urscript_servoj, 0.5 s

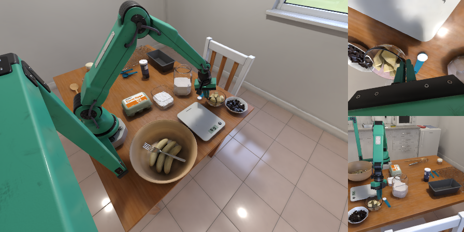R joints 15 40 93 29 -52, 558 -155 796, 31 -9 -95, -55 80 -25, 4. Camera 29 -463 1330, 41 47 -79, 76 -65 0
servoj([0.2703, 0.6914, 1.6231, 0.5027, -0.9017])
rq_move(245)

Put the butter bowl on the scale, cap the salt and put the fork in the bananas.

servoj([0.2925, 0.5068, 1.7253, 0.5848, -0.8982])
rq_move(255)
